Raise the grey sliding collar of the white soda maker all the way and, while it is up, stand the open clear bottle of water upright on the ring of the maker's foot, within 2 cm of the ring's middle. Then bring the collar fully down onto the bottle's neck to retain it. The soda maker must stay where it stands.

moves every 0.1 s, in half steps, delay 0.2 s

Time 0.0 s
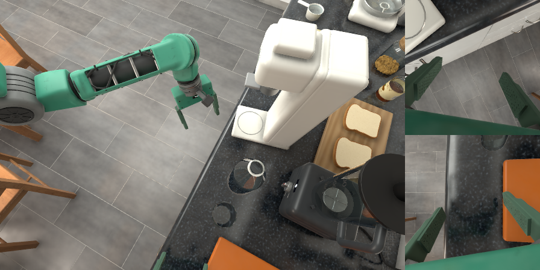C569 R489663226513587547597498476104e388601217 L501663331521593471409507459104e399601316

hold
B498502500
B493509499
B486518497
B479527495
B473534494
B467541493
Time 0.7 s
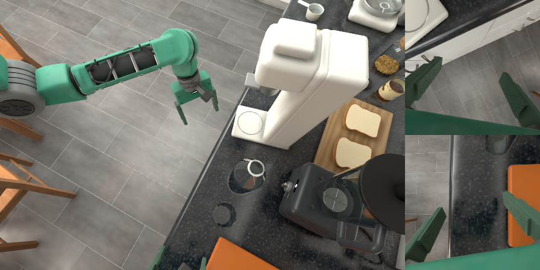C569 R488663232514587547597498476104e387601221 L500663336521593471409507459104e398601320

B463547492
B461550491
B459553491
B458554491
B459552491
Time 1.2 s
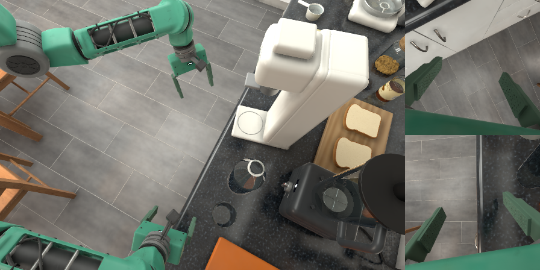C569 R481663259515587546596498473104e380601249 L496663363520593471408507462104e394601348

B460551491
B463547492
B467541493
B473534494
B479526495
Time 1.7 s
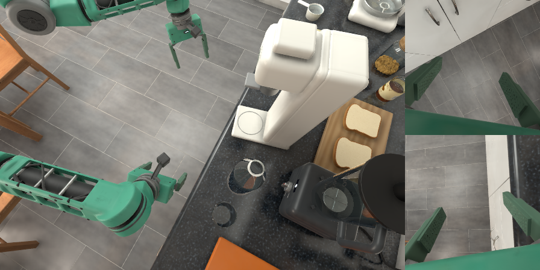C569 R474663290516587546595498470104e373601284 L492663394519594470407507465104e390601382

B486518497
B493510499
hold
hold
hold
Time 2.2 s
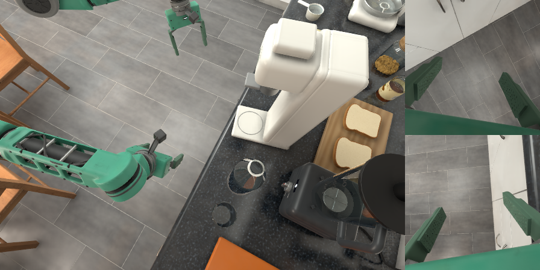C569 R471663303517587545595498469104e370601300 L491663406518593470406507466104e388601398

hold
R502500500 L500500500500500500469
R508500500503504497500 L506502491497498497500
R516502502506510493500 L512504482492496492500
R528504502509518488500e494502501 L520504468487494485500e482510496
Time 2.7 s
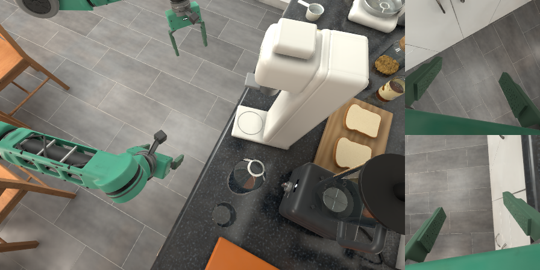C569 R472663302517587545595498469104e370601300 L491663405519593470406507466104e388601398

R539504501510526482500e494498501 L526504457482492480500e476510497
R546504498513530478500e489496502 L530502449479490475500e472506496
R548504498514532476500 L532498448476488472500
R546504498514532476500 L530498447476486472500
R546502496514534476500 L528494447476486472500
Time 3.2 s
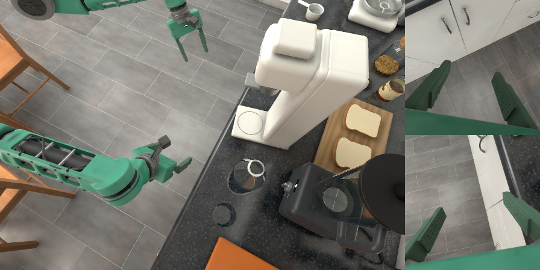C569 R480663302536580548587490451104e368601300 L497664396534585459411516458073e384602398

R544502494513534478500 L526490448475486474500
R544502494513534478500 L524488448475486474500
R544500494514534476500 L522486450475486474500
R541498493512534476500 L519484451478484472500
R539498492511534478500 L517478453476484472500
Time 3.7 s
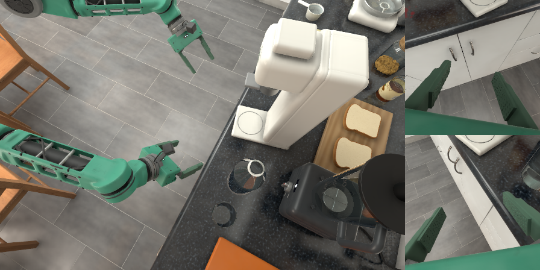C569 R491664301563566542567482428104e363604302 L504662383557565449421525444073e377601399

R539496492511534478500 L515474452475482474500
R537496492511534480500 L513468454475482476500
R535492491511536480500 L510464455477480476500
R531490491511538480500 L510456457478478479500
R529492490510538482500 L512448458478476481500
